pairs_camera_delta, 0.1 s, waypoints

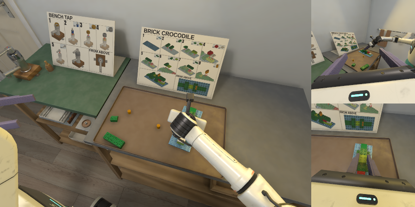R 150 61 731, 27 -1 96, 91 32 -25, 31. L -420 20 525, 96 -17 20, 26 56 -78, 128. Base. Camera 692, -1 -60 -80

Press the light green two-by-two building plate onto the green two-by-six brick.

R: position x=+0 y=+7 z=+7 rotation rx=-0.9 ry=-0.4 rz=+0.1 grip=-31 | L: position x=+0 y=+0 z=+1 rotation rx=-0.1 ry=+0.0 rz=+0.0 | base forward=+0 left=+0 turn_left=+0.0
